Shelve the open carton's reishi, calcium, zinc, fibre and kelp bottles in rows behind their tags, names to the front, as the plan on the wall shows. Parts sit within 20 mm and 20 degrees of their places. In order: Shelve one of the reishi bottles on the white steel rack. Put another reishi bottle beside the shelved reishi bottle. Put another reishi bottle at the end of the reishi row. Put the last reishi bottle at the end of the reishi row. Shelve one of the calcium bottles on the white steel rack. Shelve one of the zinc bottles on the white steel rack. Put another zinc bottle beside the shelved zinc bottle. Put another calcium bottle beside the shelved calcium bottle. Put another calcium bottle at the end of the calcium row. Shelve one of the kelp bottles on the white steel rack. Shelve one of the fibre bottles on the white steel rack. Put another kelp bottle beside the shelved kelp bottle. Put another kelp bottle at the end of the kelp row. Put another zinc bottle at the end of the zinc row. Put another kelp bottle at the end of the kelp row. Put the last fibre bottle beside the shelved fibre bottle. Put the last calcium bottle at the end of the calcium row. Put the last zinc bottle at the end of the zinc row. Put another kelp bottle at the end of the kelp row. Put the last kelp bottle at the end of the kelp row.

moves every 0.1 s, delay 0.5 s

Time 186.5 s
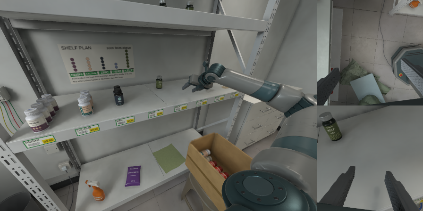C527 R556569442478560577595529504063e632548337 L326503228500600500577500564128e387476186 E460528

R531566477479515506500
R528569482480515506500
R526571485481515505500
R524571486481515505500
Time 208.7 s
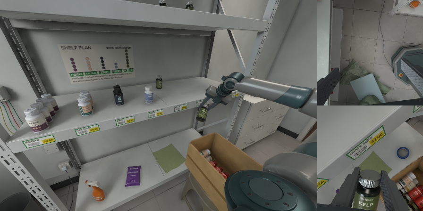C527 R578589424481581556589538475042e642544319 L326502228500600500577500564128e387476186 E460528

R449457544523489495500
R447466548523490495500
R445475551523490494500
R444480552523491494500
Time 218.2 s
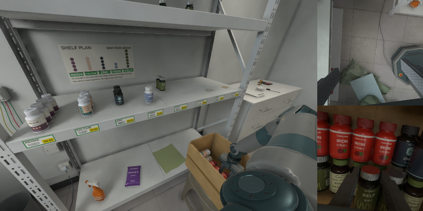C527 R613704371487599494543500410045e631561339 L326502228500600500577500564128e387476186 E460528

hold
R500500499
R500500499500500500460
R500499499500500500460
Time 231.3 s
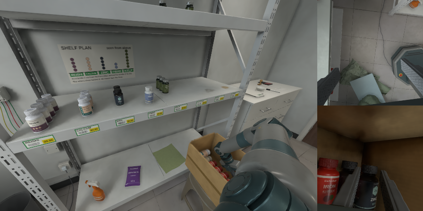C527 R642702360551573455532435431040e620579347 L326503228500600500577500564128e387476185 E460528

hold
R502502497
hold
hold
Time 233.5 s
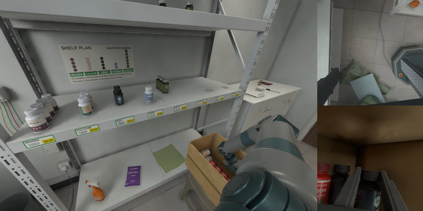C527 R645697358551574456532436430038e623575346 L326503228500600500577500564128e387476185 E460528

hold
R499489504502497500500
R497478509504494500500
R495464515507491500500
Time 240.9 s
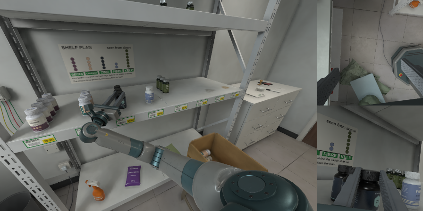C527 R449560409522472594597501478038e507622349 L326503228500600500577500564128e388476185 E460528

R498492486
R497489477501499500500
R498488471502498500500e488509486
R505493468504496500500e499519483
R515502468506493500500
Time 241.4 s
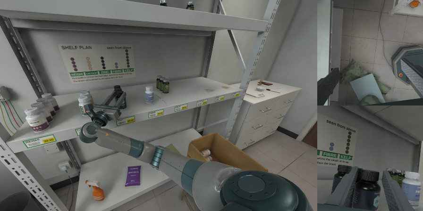C527 R449560408522472594597500478051e507622349 L326503228500600500577500564128e388476185 E460528

R528512468509491501500
R540523469510489502500
R548531471509489502500
R553537473507489502500e582531492
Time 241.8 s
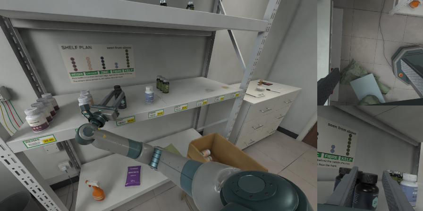C527 R448557403521472594598500478051e505622348 L326503228500600500577500564128e388476185 E460528

R556540477505490503500e586525491
R557544482502491503500
R557547490500492503512
R555550497498493502500
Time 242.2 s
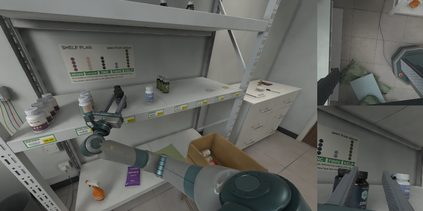C527 R454560393513465593599502487051e514632344 L326503228500600500577500564128e388476185 E460528

R553552506496493502500e589497488
R551553514493493502500e586488491
R550553523491494501500e582479494
R549551530488494501500e577472497
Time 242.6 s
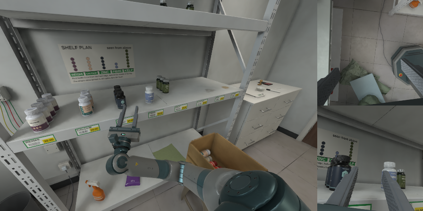C527 R470572385502459591600505500051e541641341 L326503228500600500577500564128e388476185 E460528

R548549536486495501500e572465500
R548545541483495501500
R548541544480497500500
R549537546477498500500
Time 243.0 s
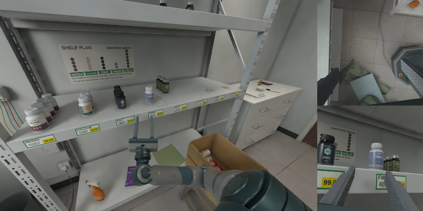C527 R487588386495462593599507508063e569641337 L326503228500600500577500564128e387476186 E460528

R549533544475500500500
R548528540474501500500
R546524534473503501500
R545519528473505501500
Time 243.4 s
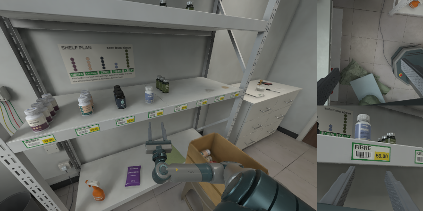C527 R501604397489475596599510514063e593631337 L326502228500600500577500564128e387476186 E460528

R543515521474507501500
R542512514474508501500
R541510507475509501500
R541507502475509501500
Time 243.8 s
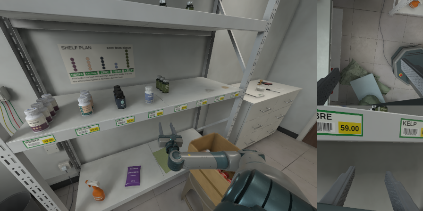C527 R516616411487500599598513513063e610613340 L326503228500600500577500564128e387476186 E460528

R540506497475510501500
R540504493476511502500
R540504489476512502500
R540503486476513503500e498407503
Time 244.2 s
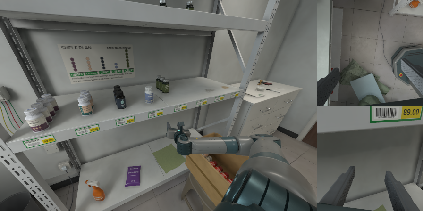C527 R530622419493527596599516503063e619594343 L326502228500600500577500564128e387476186 E460528

R541503482477513504500e495409497
R541502479477514505500e494418491
R542503476478514505500
R543504474478514506500
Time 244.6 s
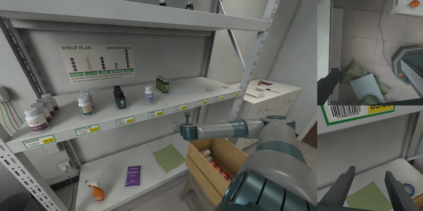C527 R542624419501551586598517489063e623571346 L326502228500600500577500564128e387476186 E460528

R543506472478514507500
R545507470479515509500
R546510468480515510500
R547512466481515511500
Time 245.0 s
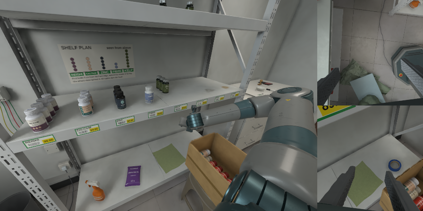C527 R555626415509571570595516472063e623542346 L326503228500600500577500564128e387476185 E460528

R548516463482515512500
R550520461482515513500
R551526459483515513500
R551530458484515514500
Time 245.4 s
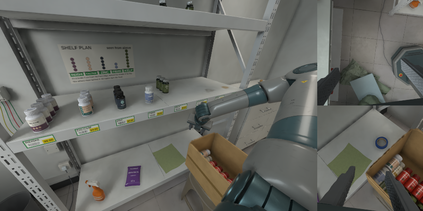C527 R568628407513586549588513454063e622523340 L326502228500600500577500564128e387476186 E460528

R550535458486514514500
R548539459487514513500
R546543460488513512500
R543547461489512511500
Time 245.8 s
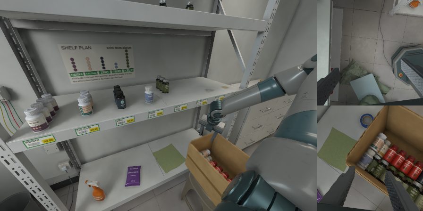C527 R583633396507595529578513438063e623512331 L326502228500600500577500564128e387476186 E460528

R541550462489511510500
R538553463488510510500
R535553466488509509500
R531552470488508507500
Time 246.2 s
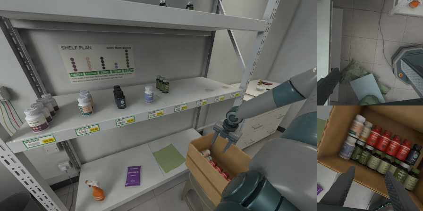C527 R599644383496599513565513425063e627512325 L326502228500600500577500564128e387476186 E460528

R526546475489507505500
R522538481490505504500
R516527486493504503500
hold
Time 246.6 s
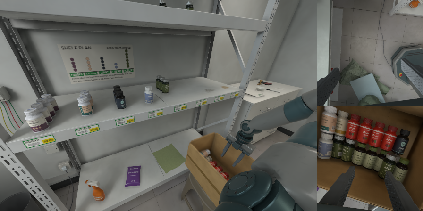C527 R612659371484599502553510416063e635524321 L326502228500600500577500564128e387476186 E460528

R504506496
R501501498
hold
hold
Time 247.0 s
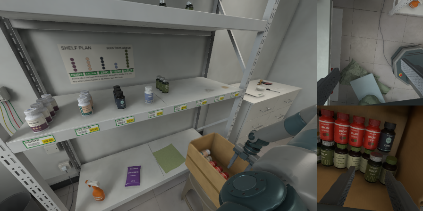C527 R621675363477597491545503411063e639538323 L326502228500600500577500564128e386476186 E460528

hold
hold
hold
R499499498
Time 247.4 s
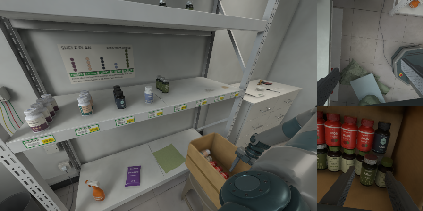C527 R623679361475596488544501410063e639542324 L326502228500600500577500564128e387476186 E460528

hold
R499499498
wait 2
R498509499500500499483
R497520498501500498500
R495534497502501496500
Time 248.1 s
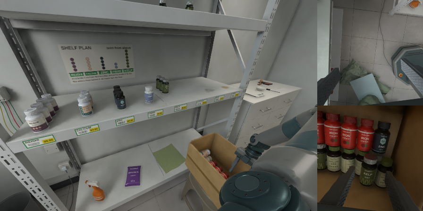C527 R623679361475596488544500410063e639542324 L326502228500600500577500564128e387476186 E460528

R494542496502501495500
R493545495502501495500
R493544495502501496500
R494539495
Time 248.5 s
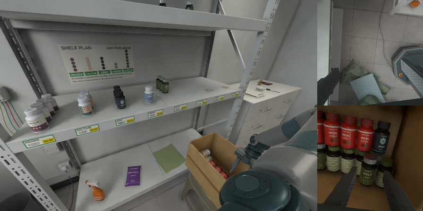C527 R623680361475596488544500410045e639542324 L326502228500600500577500564128e387476186 E460528

R494533496
R495527497
R495523497
R496520498
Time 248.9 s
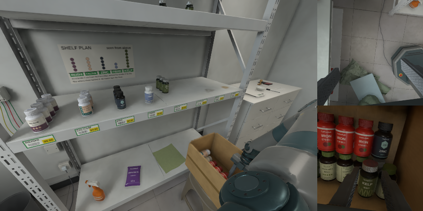C527 R621693360480597490543500410046e636549330 L326502228500600500577500564128e387476186 E460528

R497517498
R498512499
R500506499
hold
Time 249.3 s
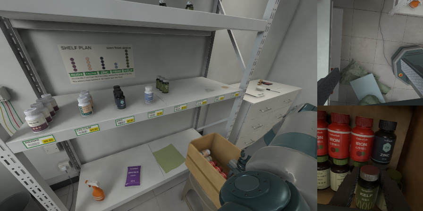C527 R619704359481598491542500409046e633557336 L326502228500600500577500564128e387476186 E460528

hold
hold
R500499499500500500460
R500499499500500500460
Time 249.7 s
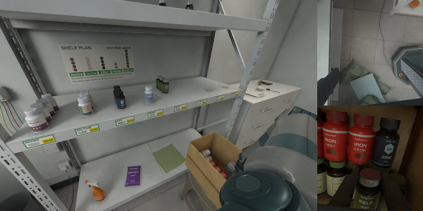C527 R618710358481598491542500409046e630562339 L326502228500600500577500564128e387476186 E460528

R500499499500500500490
R500499499500500500490
R501498499500500500490
R502496500
R503491501
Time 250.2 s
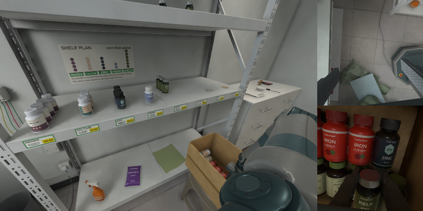C527 R618710358481598491542500409042e630563340 L326502228500600500577500564128e387476186 E460528

R504484501
R504477501
R505470501
R504468502
R504470501
R503477501
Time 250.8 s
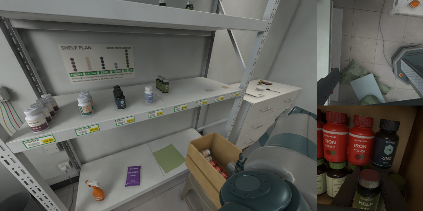C527 R618709358481598491542500409042e630562339 L326502228500600500577500564128e387476186 E460528

R502485500
hold
hold
hold
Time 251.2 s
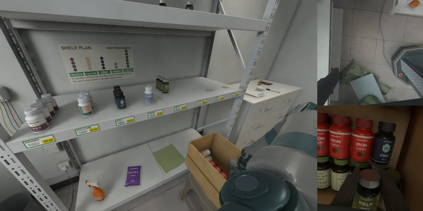C527 R620700359482598491542500409042e633556335 L326502228500600500577500564128e387476186 E460528

hold
R499491506501498501500
R498482514501495501500
R496470525502492501500
